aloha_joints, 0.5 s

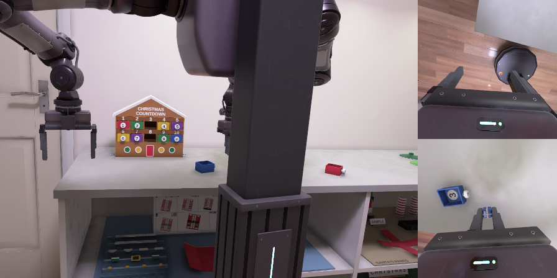R joints 53 41 -73 90 -81 -27 -57, 451 -187 82, 0 0 -100, 17 -99 0, 20. L joints -52 73 29 124 -75 -22 110, 271 388 132, 0 0 -100, 0 -100 0, 110. Torso joints 827. Base. Camera -667 352 372, 91 -36 -20, -36 -93 6
[-0.902, 1.282, 0.500, 2.158, -1.311, -0.379, 1.917, 1.00, 0.931, 0.709, -1.281, 1.565, -1.405, -0.473, -0.996, 0.18, 0.827, 0.000, 0.000, 0.000]

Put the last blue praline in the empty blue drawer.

[-0.903, 1.279, 0.506, 2.163, -1.317, -0.380, 1.920, 1.00, 1.170, 0.446, -1.631, 1.428, -1.276, -0.320, -0.838, 0.16, 0.826, 0.000, 0.000, 0.000]
